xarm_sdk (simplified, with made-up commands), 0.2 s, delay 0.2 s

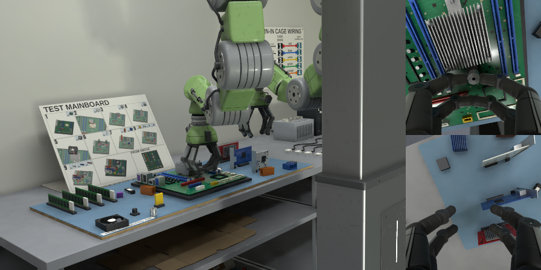R 491 -334 980, 0 0 -100, 26 97 0, 56, tips 19 -36 146, 18 36 147, -18 36 147, -18 -36 147. L 443 -21 903, 0 0 -100, -27 -96 0, 12, tips 19 14 131, 18 -14 130, -18 -5 129, -18 5 129. Base. Camera -613 968 1258, 72 -68 -16, -69 -72 -4
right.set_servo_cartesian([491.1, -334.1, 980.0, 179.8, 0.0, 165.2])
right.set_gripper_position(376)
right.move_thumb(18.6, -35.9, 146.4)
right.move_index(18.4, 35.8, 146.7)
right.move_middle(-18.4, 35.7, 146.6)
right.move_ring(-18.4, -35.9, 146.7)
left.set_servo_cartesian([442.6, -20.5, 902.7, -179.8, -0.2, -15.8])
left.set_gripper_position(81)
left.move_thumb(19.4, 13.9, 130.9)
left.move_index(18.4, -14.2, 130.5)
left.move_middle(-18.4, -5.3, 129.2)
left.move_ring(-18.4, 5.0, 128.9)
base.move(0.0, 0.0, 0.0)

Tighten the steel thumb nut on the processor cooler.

right.set_servo_cartesian([491.3, -334.1, 979.9, 179.8, 0.0, 165.2])
right.set_gripper_position(377)
right.move_thumb(18.6, -35.5, 146.5)
right.move_index(18.4, 36.1, 146.7)
right.move_middle(-18.4, 36.1, 146.7)
right.move_ring(-18.4, -36.2, 146.7)
left.set_servo_cartesian([444.3, -21.9, 902.4, -179.7, -0.1, -12.7])
left.set_gripper_position(112)
left.move_thumb(19.2, 16.9, 130.9)
left.move_index(18.4, -16.6, 130.7)
left.move_middle(-18.4, -9.5, 129.7)
left.move_ring(-18.4, 8.9, 129.3)
base.move(0.0, 0.1, 0.0)
